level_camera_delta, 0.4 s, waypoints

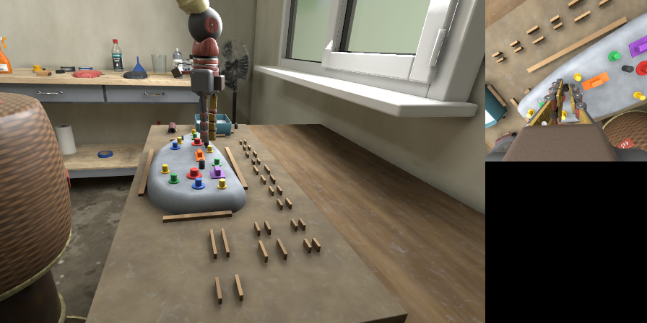R -92 231 731, 1 100 1, -20 1 -98, 12. Base. Camera 326, 2 39 92, 100 -5 0

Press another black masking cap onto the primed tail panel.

R499507500500500500488 B500500500
